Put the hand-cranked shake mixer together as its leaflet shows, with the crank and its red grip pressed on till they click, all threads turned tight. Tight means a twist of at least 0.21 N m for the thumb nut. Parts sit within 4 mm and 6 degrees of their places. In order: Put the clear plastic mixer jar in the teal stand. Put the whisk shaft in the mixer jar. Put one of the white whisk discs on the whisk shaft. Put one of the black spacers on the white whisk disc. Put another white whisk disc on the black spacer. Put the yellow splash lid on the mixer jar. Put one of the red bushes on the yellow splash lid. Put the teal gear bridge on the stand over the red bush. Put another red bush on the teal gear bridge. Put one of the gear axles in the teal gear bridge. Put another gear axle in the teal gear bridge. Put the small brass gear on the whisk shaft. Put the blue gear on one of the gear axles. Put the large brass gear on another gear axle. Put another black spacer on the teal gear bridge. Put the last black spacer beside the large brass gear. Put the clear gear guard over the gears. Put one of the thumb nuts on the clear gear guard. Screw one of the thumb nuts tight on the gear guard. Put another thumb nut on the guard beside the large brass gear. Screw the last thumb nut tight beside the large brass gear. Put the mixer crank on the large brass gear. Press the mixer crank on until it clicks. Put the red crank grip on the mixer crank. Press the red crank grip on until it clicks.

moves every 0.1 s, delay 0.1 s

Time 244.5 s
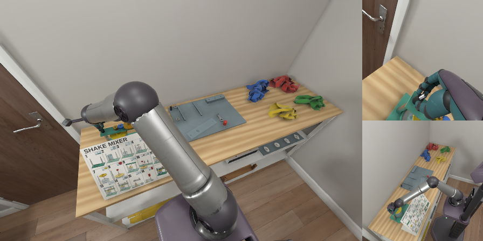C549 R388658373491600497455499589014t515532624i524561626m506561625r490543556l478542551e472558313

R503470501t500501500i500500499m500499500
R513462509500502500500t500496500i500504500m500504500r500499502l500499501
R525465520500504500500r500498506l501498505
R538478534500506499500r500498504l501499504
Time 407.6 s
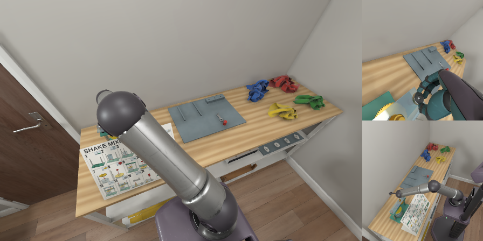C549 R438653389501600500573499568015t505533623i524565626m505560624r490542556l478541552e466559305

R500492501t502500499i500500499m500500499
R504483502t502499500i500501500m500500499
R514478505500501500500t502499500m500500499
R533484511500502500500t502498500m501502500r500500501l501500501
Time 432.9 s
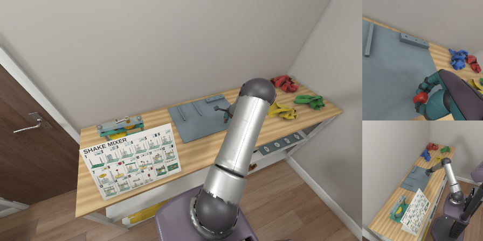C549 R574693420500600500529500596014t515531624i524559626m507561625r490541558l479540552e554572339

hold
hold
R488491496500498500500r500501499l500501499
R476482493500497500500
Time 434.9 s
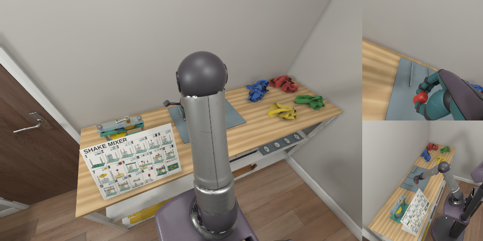C549 R495659400500600501498499600013t515531624i524559626m507561625r490542556l478542551e504542313

R432475482501492500500
R432476482501492501500
R432476482500492501500
R432477481500492500500e484497479
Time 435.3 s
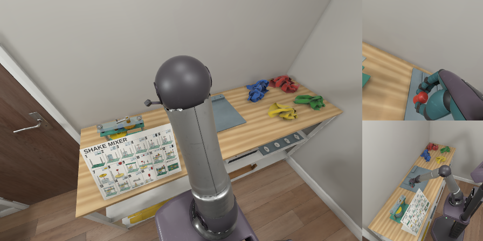C549 R474651395500600502489498599013t515531624i524559626m507561625r490542556l478542551e496540304

R432477481500492500500
R432477481500492500500
R432477482500492501500
R432478482500492501500
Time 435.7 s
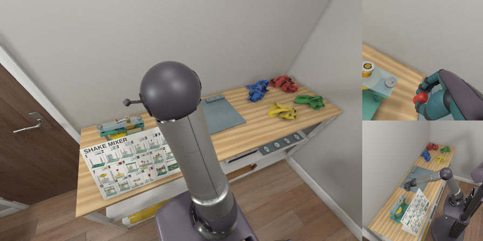C549 R452644389500600502481498598013t515531624i524559626m507561625r490542556l478542551e492540298

R431479482501492500500
R431479481501493500500
R432481481501493500500
R435483482500493501500
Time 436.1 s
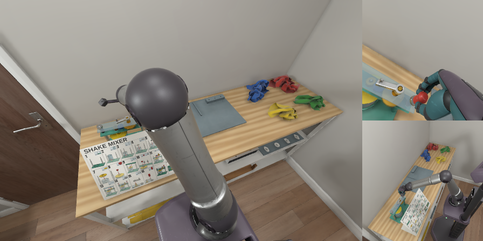C549 R430638384500600503473497596013t515531624i524559626m507561625r490542556l478542551e486542295

R444488485500494501500
R455494488500495501500
R472498491t502510498i498493498r500501500
R486499495
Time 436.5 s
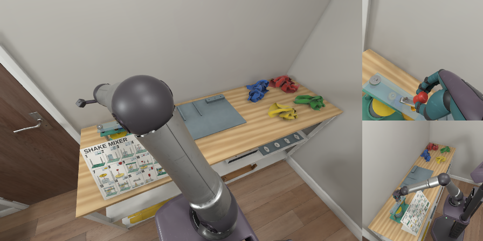C549 R414636380499600503467497595014t515531624i524559626m507561625r490542556l478542551e481544295

hold
hold
hold
hold
hold
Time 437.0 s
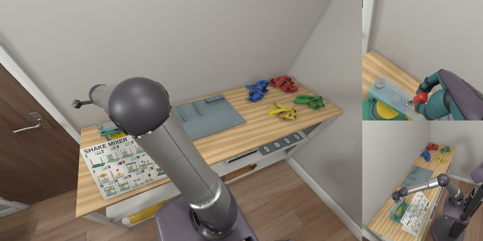C549 R413636379499600503467497594014t515531624i524559626m507561625r490543556l478542551e480545295

R503499500
R504499500
hold
hold
hold
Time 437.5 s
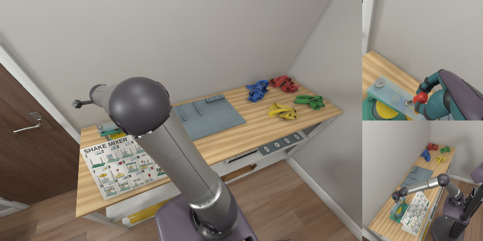C549 R413636380499600503467497594014t515531624i524559626m507561625r490543556l478542551e481544295

R499502496501500500500
R496505493
R496507492
R498508495501500501500
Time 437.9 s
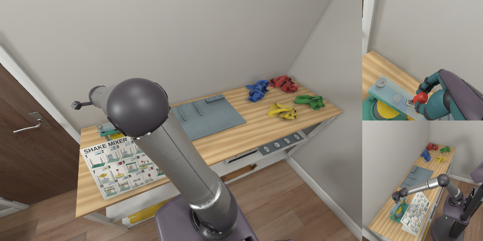C549 R412637378499600504467496594014t515531624i524559626m507561625r490543556l478542551e479545294

R500509497
R501511499
R501512499
R502513500
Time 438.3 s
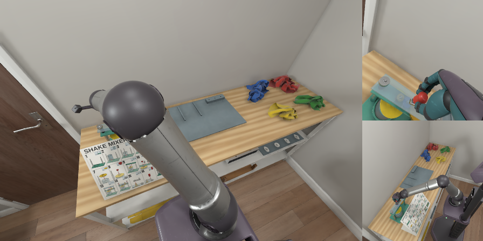C549 R412640378498600504467495594014t515531624i524559626m507561625r490543556l478542551e478546294

R502509499
R502505499
hold
hold
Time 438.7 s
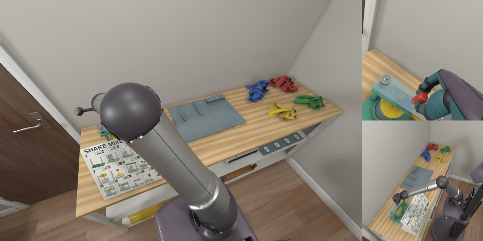C549 R412643378498600504467495594014t515531624i524559626m507561625r490543556l478542551e477547294

hold
R506499494
R510499488
R515499484
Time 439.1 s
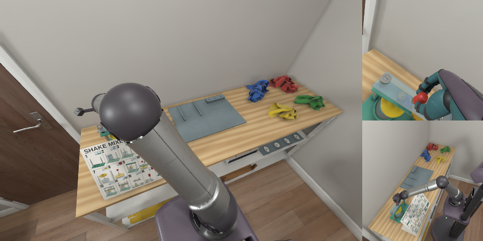C549 R413643376498600504467495594014t515531624i524559626m507561625r490543556l478542551e477546293

R518499484t501511496m500497499
R522499487
R523499489
R525499493
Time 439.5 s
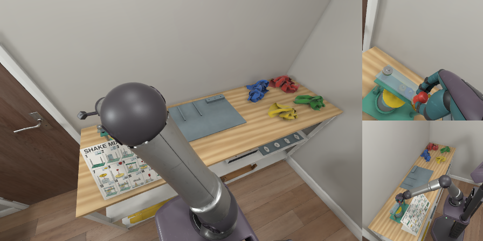C549 R419643372498600505467495594013t515531624i524559626m507561625r490543556l478542551e481543290

R526499496
R526499500500500499500
R526499503
R524499507
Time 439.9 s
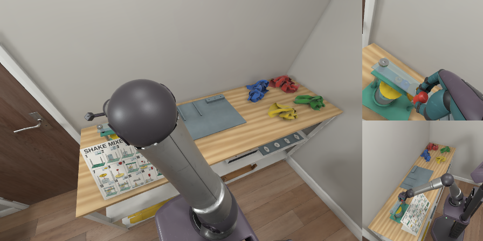C549 R426643372498600505467495594014t515531624i524559626m507561625r490543556l478542551e484541289

R524499510
R521499513
R519498516
R516499518
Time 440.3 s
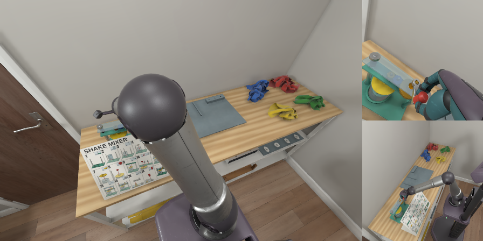C549 R433643376499600505467495594014t515531624i524559626m507561625r490543556l478542551e488540291

R514499521
R510499522
R507499523
R503499523
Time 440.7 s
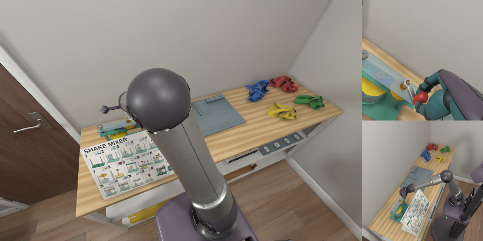C549 R436643382499600504467495594014t515531624i524559626m507561625r490543556l478542551e489540296

R501499521m499496498
R500499515
Rt502510498
hold
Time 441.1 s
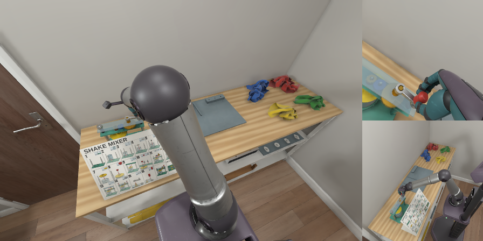C549 R435643388499600504467496594013t515531624i524559626m506561625r490543556l478542551e489542300

hold
hold
Rt502508498i499494498m500497499
R501498499t501503500i500498500m500499500
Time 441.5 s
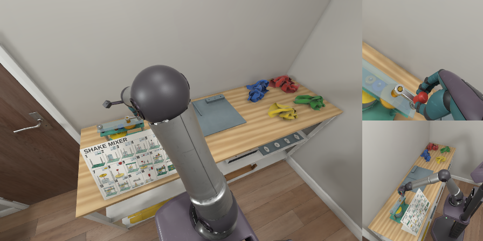C549 R435643388499600504467495594014t515531624i524559626m506561625r490543556l478542551e489542300

R501497499t500499500i500501500m500501500
R501495499t500497500i500503500m500503500
R501488499t500495500i500505500m500505500
R502481498t500490500i499514499m500511500r500499502l500498503
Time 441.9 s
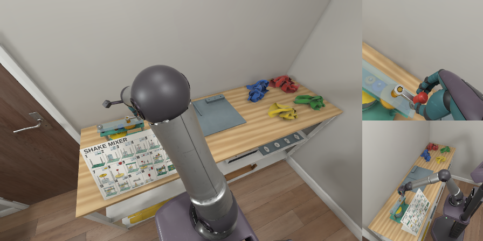C549 R435642388499600505467495594020t515528624i524562626m506564625r490543556l478542551e489542300

R505477493i499511499m500508500r500498506l500499503
R508479487t500496500r500499504l501498506
R509487483i500501500l500500504
R509496484r500500502
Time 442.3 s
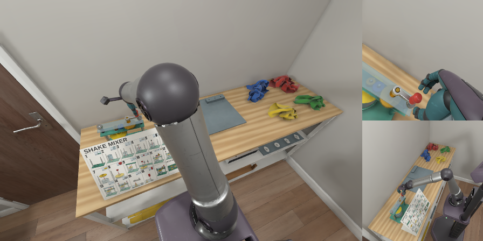C549 R437635385499600505467495594037t515520624i523573625m506572625r490541561l478540556e493539296

R506505488l500500502
R504510494r500500502
R503512497r500500502
R502513498l501500501
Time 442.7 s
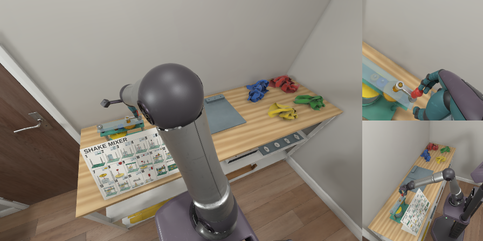C549 R438637383499600505467495594036t515521624i523572625m506572625r490541563l478540558e493538294

Rm501501501r500500502
Rl500499501
Ri501501501r500499501l500499501
Rm501502501r500499501
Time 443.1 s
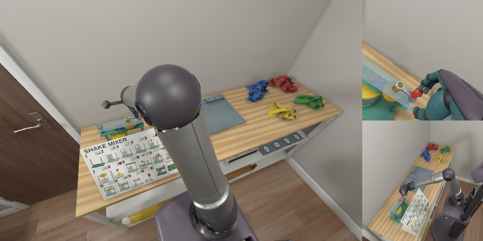C549 R438637383498600507467493594036t515521624i524572625m506572625r490540566l478539560e492538295

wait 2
R501505497
R500500498i501502501m501503501
R499495501
R497492506m500502501
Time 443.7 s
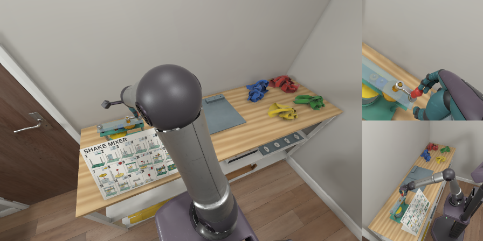C549 R438637383498600506467494594038t515521624i524573626m507573625r490540566l478539560e493538294

R495497513
R494504518i500499500m499499500
R496515515i499499500
R498520509m500498499
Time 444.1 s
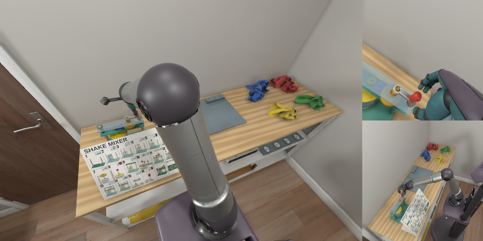C549 R436638387499600504467495594038t515521624i524573626m506574626r490540566l478539560e491540298

R500518503
R501512500t500505500i500493500m500494500
R501507499m500495500
Rt500505500i500493499m500495500
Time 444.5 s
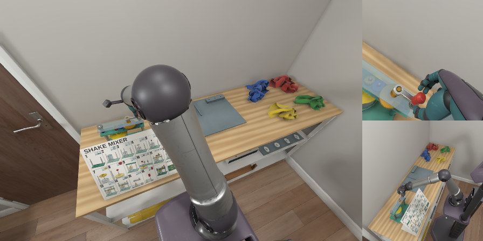C549 R436643388499600504467495594029t515524624i524568626m506569625r490540566l478539560e489542300

R501502500t500505500i500493499m500495500
Rt500504500i500494500m500495500
R502500500t500505500m500495500
Rt500505500i500495500m500495500
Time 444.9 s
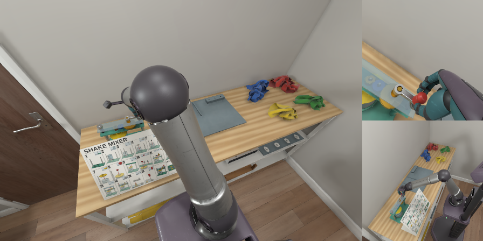C549 R435643388499600505467495594018t515529625i524561626m506563625r490540566l478539560e488542300

Rt500499500i500499500m500495500
Rt500502499i500498499m500499499
Rt501508498i499496499m500498499l500500499
Rt501514497i499494498m500497498r500500497l501500497
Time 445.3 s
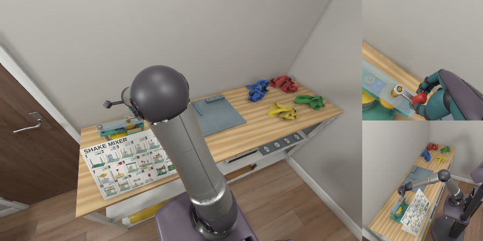C549 R436643388499600505467495594016t515529625i524560626m506560625r490540566l478539560e488542300

Rt501512497
Rm500496498r500500497l501501497
R502497499i498493498r500500497l501500497
R502496499l500500498
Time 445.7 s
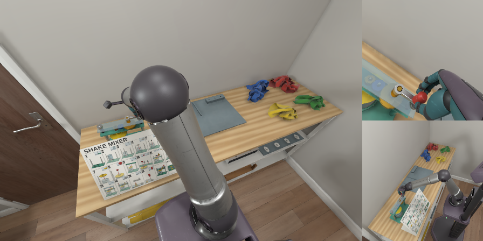C549 R436643388499600505467495594014t515531624i524560626m507560625r491540562l479539556e488542300

R502494499r500500497l500500498
R501494499
Rt501512497m499495498r499500497l500501498
R502495500t501513496i499491497r499501498l500501498
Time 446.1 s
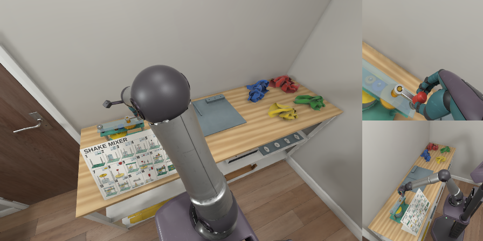C549 R436642388499600504467496594014t515531624i524560626m506560625r490540559l479540553e489542300

Rr500501498
Rm500495498l500501499
Rt500513496r500501499l500501499
hold
hold
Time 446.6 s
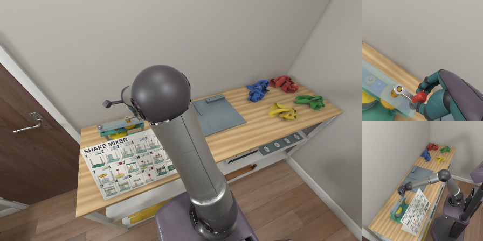C549 R436642388499600504467496594014t516531624i525560626m506560625r490541557l478541551e489542300

R502500500r500501499
R502502500t500510498i498493498m500497499
R502503500t500503499i499498499m500499499
Rt500499500i500501500m500501500r500499501
R502500499t500497500i500503500m500503500
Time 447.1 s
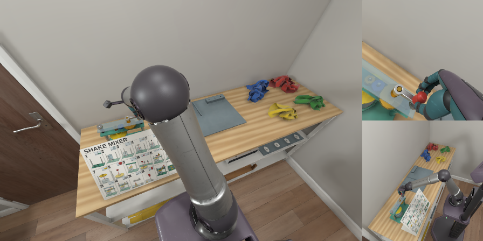C549 R436643388499600505467495594016t515530625i525561626m506560625r490542556l478541551e488542300

R501496499t500495500i500505500m500505500
R501486499t500490499i500512499m500511500r500500503l500500503
R502475498t500496500i499506500m500506501r500499503l500499503
R508463496t500488500i499514500m500514501l501497504
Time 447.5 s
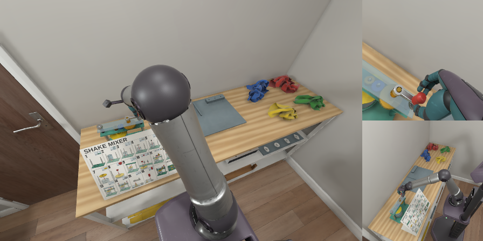C549 R436640388499600505467495594033t515522624i525571626m506570625r490541559l478541554e490541299

R517457492t500481500i499520500m500521500r500499505l501498504
R529460486l500500503
R539469481r500500504l500501503
R539479480l500500502
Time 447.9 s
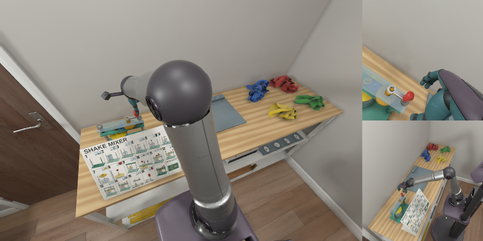C549 R442628385499600505467495594071t515504624i524590626m506590625r490540564l478540558e500536293

R534487483r500500502
R522493489
hold
hold
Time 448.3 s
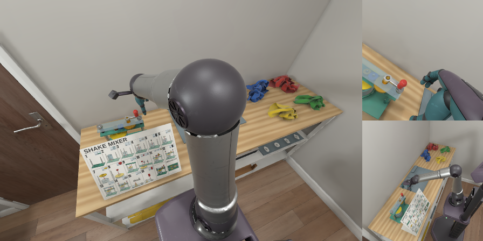C549 R451625381499600505467495594072t515503624i524590626m506591625r491540566l478539559e506533288

hold
hold
hold
hold
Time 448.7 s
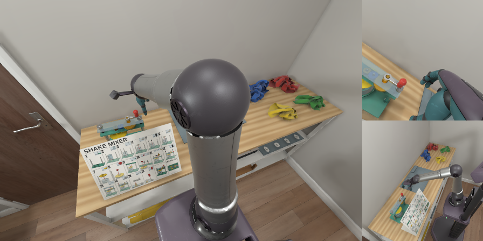C549 R451625381499600505467495594072t515503624i524590626m506591625r491540566l478539559e506533288

hold
hold
hold
hold
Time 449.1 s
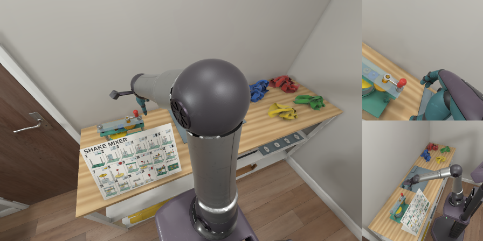C549 R451625381499600505467495594072t515503624i524590626m506591625r491540566l478539559e506533288

done
